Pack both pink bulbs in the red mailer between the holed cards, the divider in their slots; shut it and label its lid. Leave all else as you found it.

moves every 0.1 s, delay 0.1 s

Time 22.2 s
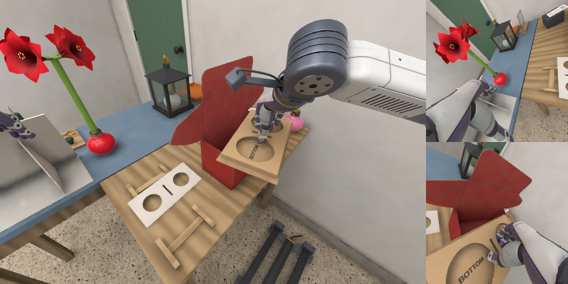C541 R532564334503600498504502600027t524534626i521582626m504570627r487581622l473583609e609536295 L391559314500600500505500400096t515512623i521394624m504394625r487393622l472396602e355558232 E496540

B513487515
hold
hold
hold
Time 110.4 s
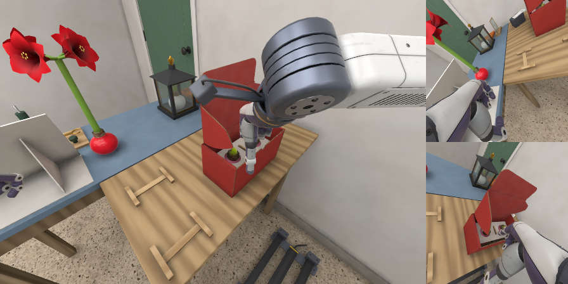C540 R518562319500600500503500600070t515488623i516601625m506544575r490540566l479539560e601520299 L385584297500600501471501404025t516481607i517425607m506457574r490460566l479461559e368595219 E496540

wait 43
R500495500
R500488500
R500477499499499499500
R501470499499498499500
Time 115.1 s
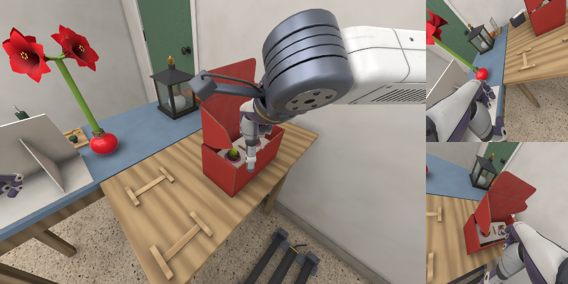C540 R518560319500600500503500600070t515488623i516601625m506544575r490540566l479539560e601520299 L385584297500600501471501404025t516481607i517425607m506457574r490460566l479461559e368595219 E496540

R506469497499494499500
R510476496498491500500
R506496499499489500500
R497514502501488501500
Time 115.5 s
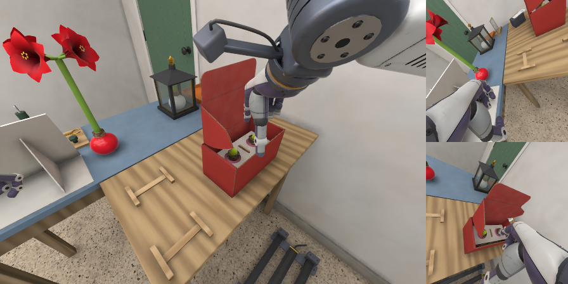C540 R520548318501600498495502600070t515488623i516601625m506544575r490540566l479539560e603517296 L385584297500600501471501404025t516481607i517425607m506457574r490460566l479461559e368595219 E496540

R492519503502490500500
R493514502501494500500
R496507500
hold
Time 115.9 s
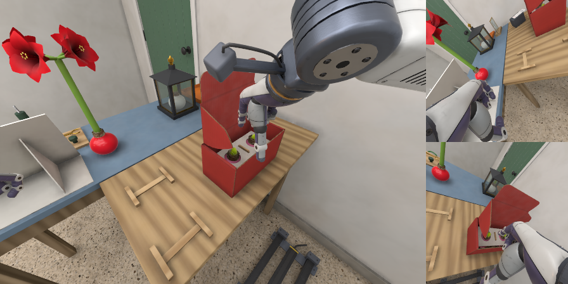C540 R519554319501600499482501598070t515488623i516601625m506544575r490540566l479539560e605522297 L385584297500600501471501404025t516481607i517425607m506457574r490460566l479461559e368595219 E496540

hold
R500500501
hold
hold
